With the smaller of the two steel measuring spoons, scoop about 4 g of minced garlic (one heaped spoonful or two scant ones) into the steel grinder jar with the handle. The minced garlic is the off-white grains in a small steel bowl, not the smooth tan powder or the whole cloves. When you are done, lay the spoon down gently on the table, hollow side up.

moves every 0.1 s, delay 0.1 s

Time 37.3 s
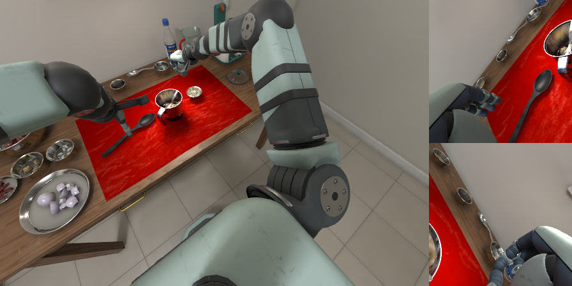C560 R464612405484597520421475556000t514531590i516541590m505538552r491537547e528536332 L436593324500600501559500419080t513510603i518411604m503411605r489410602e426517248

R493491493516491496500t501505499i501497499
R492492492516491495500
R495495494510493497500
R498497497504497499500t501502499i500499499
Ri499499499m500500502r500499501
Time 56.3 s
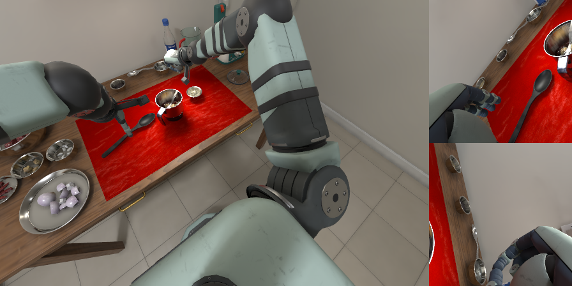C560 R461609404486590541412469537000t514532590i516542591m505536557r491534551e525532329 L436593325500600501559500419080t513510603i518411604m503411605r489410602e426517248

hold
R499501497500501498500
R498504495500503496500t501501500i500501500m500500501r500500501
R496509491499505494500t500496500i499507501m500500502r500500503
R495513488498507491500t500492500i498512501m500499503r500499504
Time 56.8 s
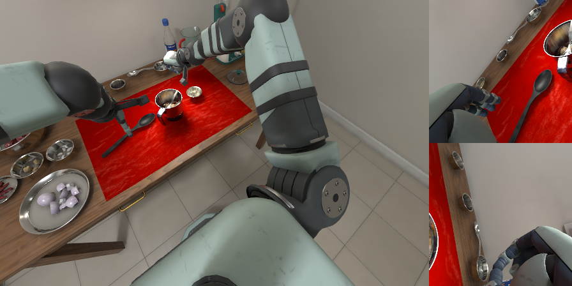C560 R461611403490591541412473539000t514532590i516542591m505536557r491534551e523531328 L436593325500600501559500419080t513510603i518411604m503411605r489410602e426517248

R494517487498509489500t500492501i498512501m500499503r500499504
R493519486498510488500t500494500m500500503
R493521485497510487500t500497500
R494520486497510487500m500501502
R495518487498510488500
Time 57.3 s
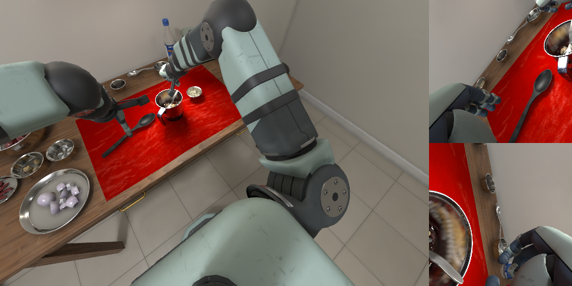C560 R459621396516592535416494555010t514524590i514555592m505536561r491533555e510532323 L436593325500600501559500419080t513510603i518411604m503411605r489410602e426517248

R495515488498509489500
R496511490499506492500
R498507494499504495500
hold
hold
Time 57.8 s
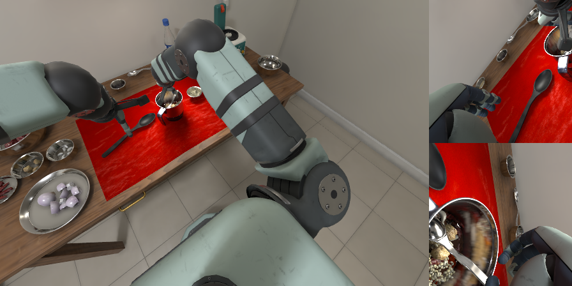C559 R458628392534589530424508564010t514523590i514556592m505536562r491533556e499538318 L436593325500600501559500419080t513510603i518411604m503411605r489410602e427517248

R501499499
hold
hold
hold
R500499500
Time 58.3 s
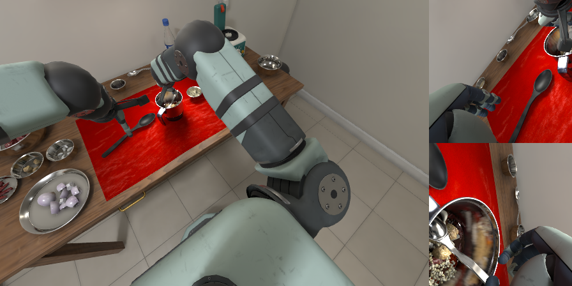C560 R458628391534589530424508564010t514523590i514556592m505536562r491533556e498538318 L436593325500600501559500419080t513510603i518411604m503411605r489410602e426517248

R501500501
hold
hold
hold
hold
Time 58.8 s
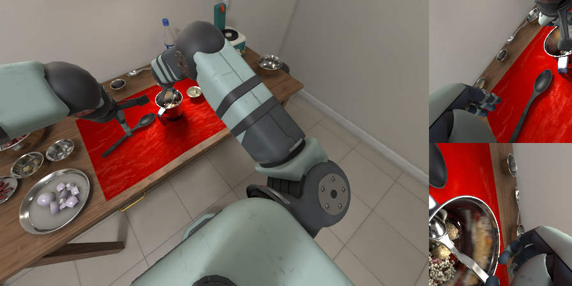C560 R458628392534589530424508564010t514523590i514556592m505536562r491533556e498539319 L436593325500600501559500419080t513510603i518411604m503411605r489410602e426517248

hold
hold
hold
hold
hold
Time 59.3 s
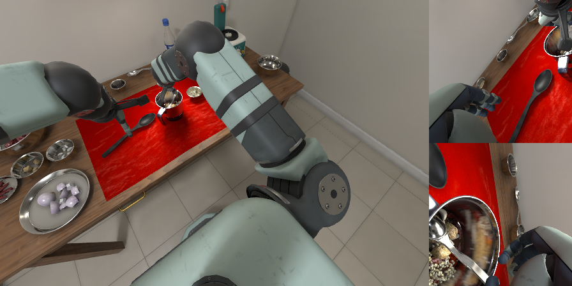C560 R458628392534589530424508564010t514523590i514556592m505536562r491533556e498539319 L436593325500600501559500419080t513510603i518411604m503411605r489410602e426517248

hold
hold
hold
hold
hold
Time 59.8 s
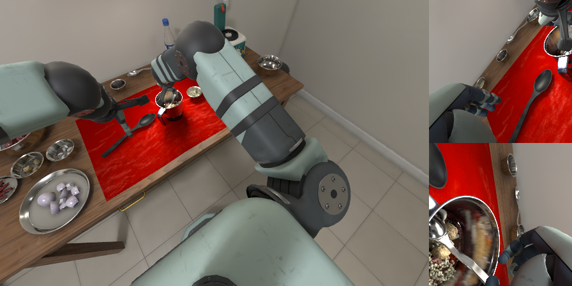C560 R458628392534589530424508564010t514523590i514556592m505536562r491533556e498539319 L436593325500600501559500419080t513510603i518411604m503411605r489410602e426517248

hold
hold
hold
hold
hold
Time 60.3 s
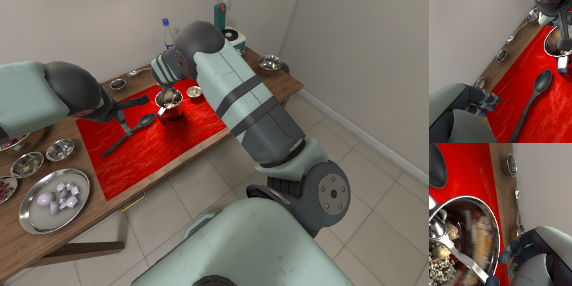C560 R458628392534589530424508564010t514523590i514556592m505536562r491533556e498539319 L436593325500600501559500419080t513510603i518411604m503411605r489410602e426517248

hold
hold
hold
hold
hold
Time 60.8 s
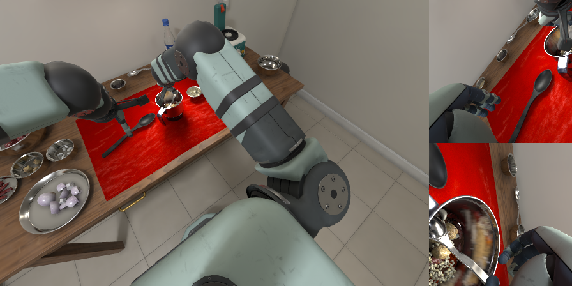C560 R458628392534589530424508564010t514523590i514556592m505536562r491533556e498539319 L436593325500600501559500419080t513510603i518411604m503411605r489410602e426517248

hold
hold
hold
hold
hold
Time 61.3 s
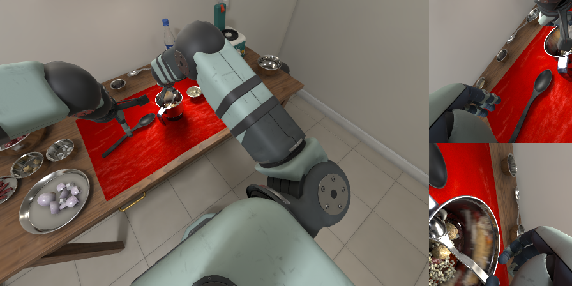C560 R458628392534589530424508564010t514523590i514556592m505536562r491533556e498539319 L436593325500600501559500419080t513510603i518411604m503411605r489410602e426517248

hold
hold
hold
hold
hold
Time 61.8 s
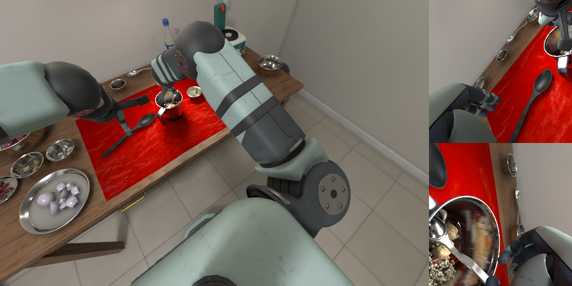C560 R458628392534589530424508564010t514523590i514556592m505536562r491533556e498539319 L436593325500600501559500419080t513510603i518411604m503411605r489410602e426517248

hold
hold
hold
hold
hold
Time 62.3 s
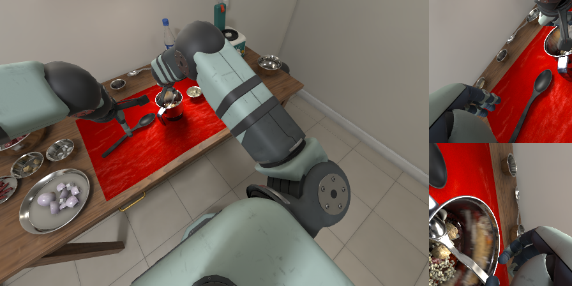C560 R458628392534589530424508564010t514523590i514556592m505536562r491533556e498539319 L436593325500600501559500419080t513510603i518411604m503411605r489410602e426517248

hold
hold
hold
hold
hold
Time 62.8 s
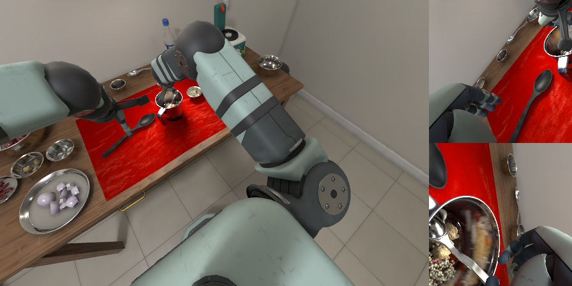C560 R458628392534589530424508564010t514523590i514556592m505536562r491533556e498539319 L436593325500600501559500419080t513510603i518411604m503411605r489410602e426517248

hold
hold
hold
hold
hold
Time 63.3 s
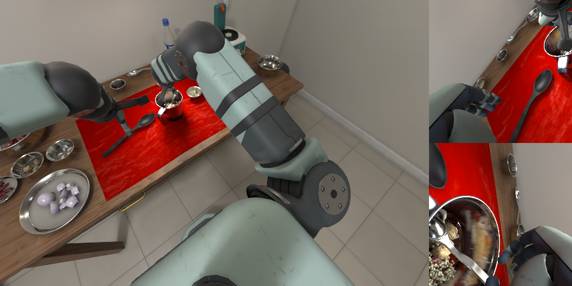C560 R458628392534589530424508564010t514523590i514556592m505536562r491533556e498539319 L436593325500600501559500419080t513510603i518411604m503411605r489410602e426517248

hold
hold
hold
hold
hold
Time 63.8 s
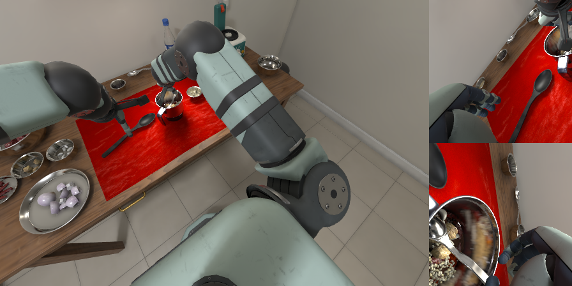C560 R458628392534589530424508564010t514523590i514556592m505536562r491533556e498539319 L436593325500600501559500419080t513510603i518411604m503411605r489410602e426517248

hold
hold
hold
hold
hold
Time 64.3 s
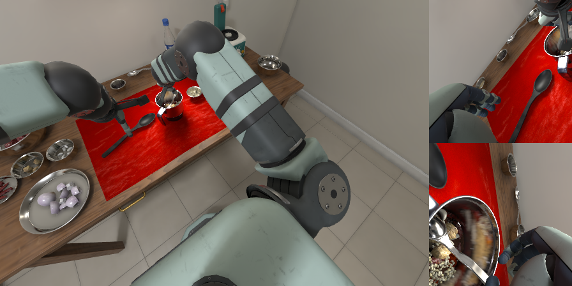C560 R458628392534589530424508564010t514523590i514556592m505536562r491533556e498539319 L436593325500600501559500419080t513510603i518411604m503411605r489410602e426517248

hold
hold
hold
hold
hold
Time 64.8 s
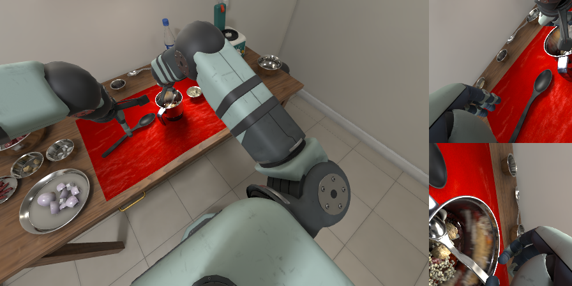C560 R458628392534589530424508564010t514523590i514556592m505536562r491533556e498539319 L436593325500600501559500419080t513510603i518411604m503411605r489410602e426517248

hold
hold
hold
hold
hold
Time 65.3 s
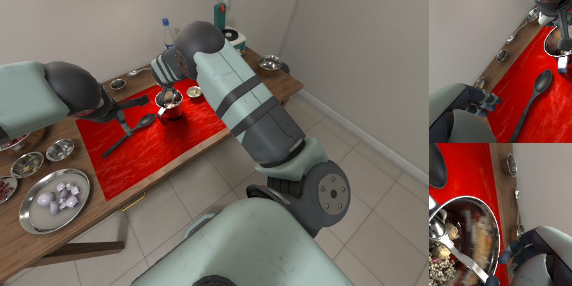C560 R458628392534589530424508564010t514523590i514556592m505536562r491533556e498539319 L436593325500600501559500419080t513510603i518411604m503411605r489410602e426517248

hold
hold
hold
hold
hold
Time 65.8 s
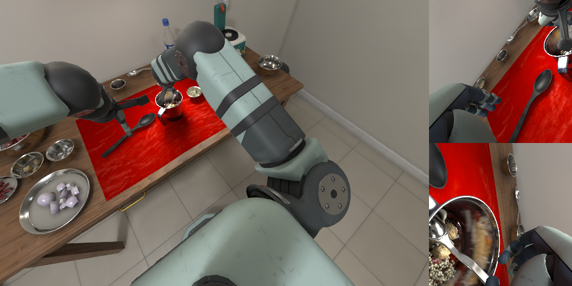C560 R458628392534589530424508564010t514523590i514556592m505536562r491533556e498539319 L436593325500600501559500419080t513510603i518411604m503411605r489410602e426517248

hold
hold
hold
hold
hold
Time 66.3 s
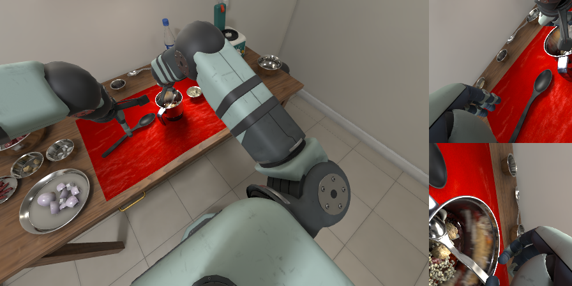C560 R458628392534589530424508564010t514523590i514556592m505536562r491533556e498539319 L436593325500600501559500419080t513510603i518411604m503411605r489410602e426517248

hold
hold
hold
hold
hold
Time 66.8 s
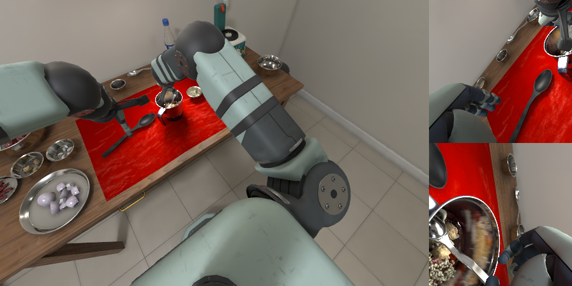C560 R458628392534589530424508564010t514523590i514556592m505536562r491533556e498539319 L436593325500600501559500419080t513510603i518411604m503411605r489410602e426517248

hold
hold
hold
hold
hold
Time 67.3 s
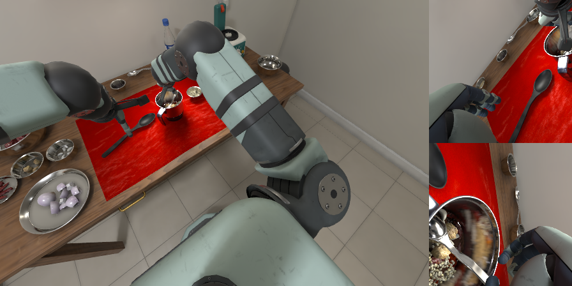C560 R458628392534589530424508564010t514523590i514556592m505536562r491533556e498539319 L436593325500600501559500419080t513510603i518411604m503411605r489410602e426517248

R500504500
R501509501501501499500
R502514501
R501516501500502499500
R501514501
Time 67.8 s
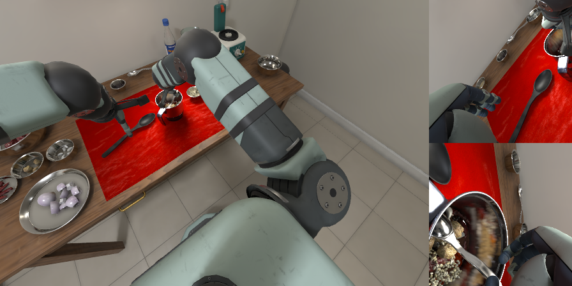C559 R458633393536589529425508566010t514523590i514556592m505536562r491533556e497543320 L436593325500600501559500419080t513510603i518411604m503411605r489410602e426517248

R502512501
R503508501
R502506500
hold
hold
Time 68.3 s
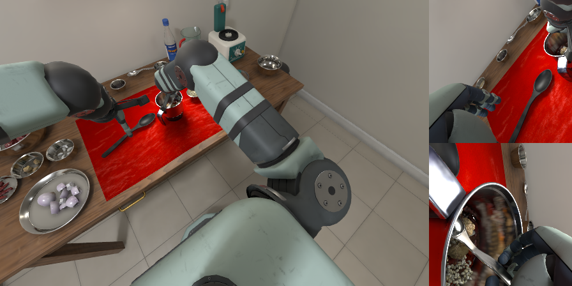C560 R459638394536589529425509566010t514523590i514556592m505536562r491533556e496547321 L436593324500600501559500419080t513510603i518411604m503411605r489410602e426517248

hold
hold
hold
Ri500500499
hold
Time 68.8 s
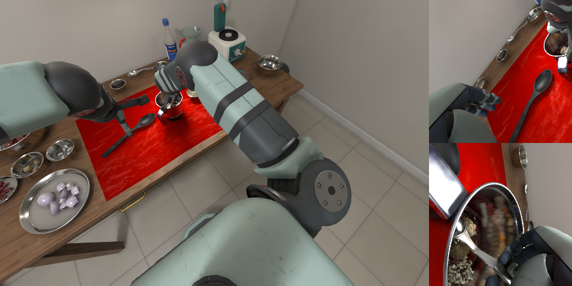C560 R459638394536589529425509566010t514523590i514555592m505536562r491533556e496547321 L436593325500600501559500419080t513510603i518411604m503411605r489410602e426517248

hold
hold
hold
hold
hold
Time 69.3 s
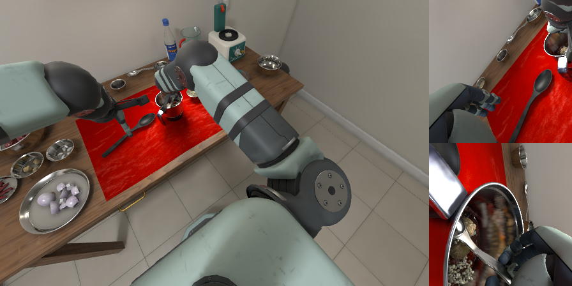C559 R459638394536589529425509566010t514523590i515555591m505536562r491533556e496547321 L436593325500600501559500419080t513510603i518411604m503411605r489410602e426517248

Ri500501501
hold
hold
hold
hold
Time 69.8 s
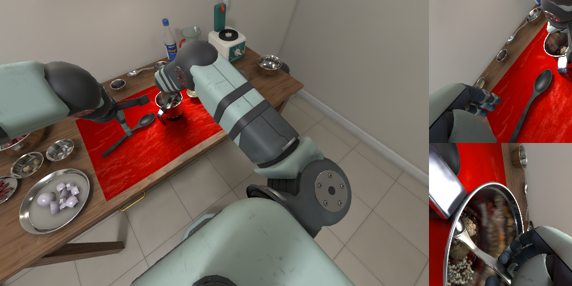C559 R459638394536589529425509566010t514523590i515556592m505536562r491533556e496547321 L436593325500600501559500419080t513510603i518411604m503411605r489410602e426517248

hold
hold
hold
hold
hold
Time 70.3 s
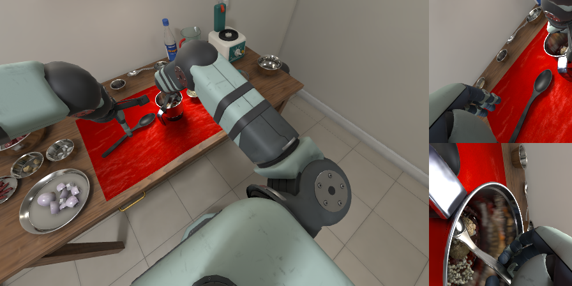C559 R459638394536589529425509566010t514523590i515556592m505536562r491533556e496547321 L436593325500600501559500419080t513510603i518411604m503411605r489410602e426517248

hold
hold
hold
hold
hold
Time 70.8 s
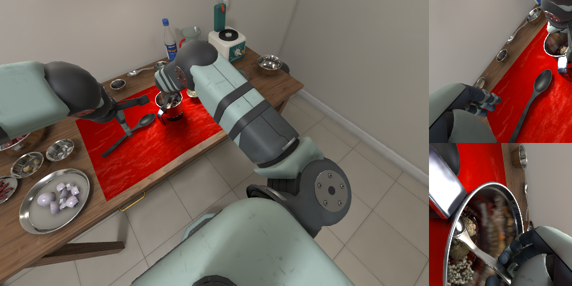C559 R459638394536589529425509566010t514523590i515556592m505536562r491533556e496547321 L436593325500600501559500419080t513510603i518411604m503411605r489410602e426517248

Ri499500499
hold
hold
hold
hold
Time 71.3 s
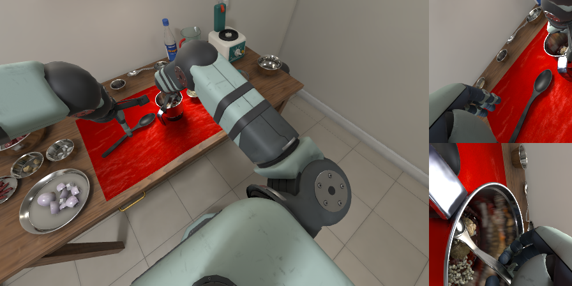C559 R459638394536589529425509566010t514523590i514555591m505536562r491533556e496547321 L436593325500600501559500419080t513510603i518411604m503411605r489410602e426517248

hold
hold
Ri499501501
hold
hold
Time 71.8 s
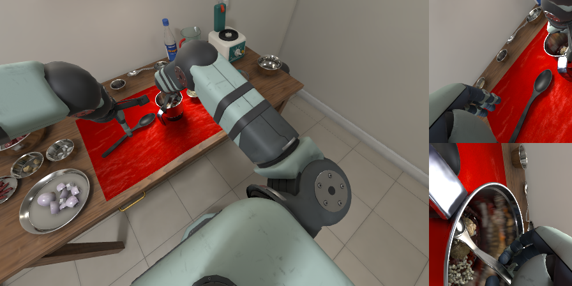C559 R459638394536589529425509566010t514523590i514556592m505536562r491533556e496547321 L436593325500600501559500419080t513510603i518411604m503411605r489410602e426517248

hold
hold
hold
hold
hold
